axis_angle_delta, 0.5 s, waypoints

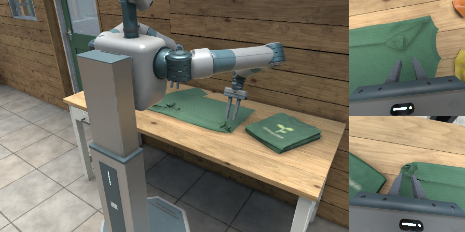R 524 -269 877, -35 -1 -94, 0 100 -1, 32. L 632 213 929, -20 0 -98, 0 100 0, 37. Base. Camera -791 -862 1648, 70 54 -47, 59 -80 -3

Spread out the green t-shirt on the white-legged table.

right position: -0.7 0.0 0.7; rotation: 0.06 -1.00 0.00 10.4; gripper: 2.9
left position: 4.7 0.8 3.1; rotation: -0.02 -1.00 0.00 11.8
base: 0.0 0.0 0.0
